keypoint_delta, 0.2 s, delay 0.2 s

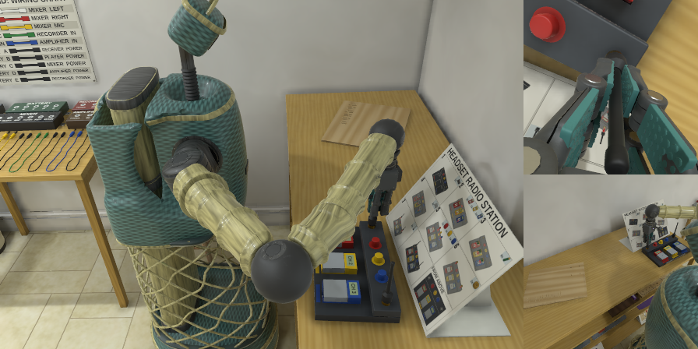R 288 791 950, 1 100 -2, -12 2 99, 8. Base. Camera 901, -3 57 82, 100 5 0

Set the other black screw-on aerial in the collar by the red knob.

R499502491483501512516500486 B500500500
